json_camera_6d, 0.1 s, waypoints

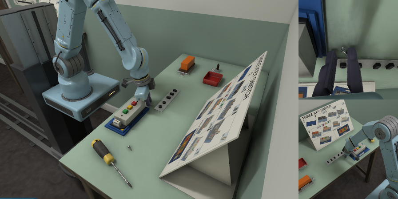R -1 2 809, 27 79 55, 18 -60 78, 18. Camera 513, -2 -80 -61
{"arm": {"position": [-0.001, 0.002, 0.809], "rotation": [-0.945, 0.110, 0.308, 0.185, -0.600, 0.779], "gripper": 0.018}}

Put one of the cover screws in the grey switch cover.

{"arm": {"position": [-0.001, 0.008, 0.812], "rotation": [-0.945, 0.111, 0.308, 0.184, -0.599, 0.779], "gripper": 0.018}}
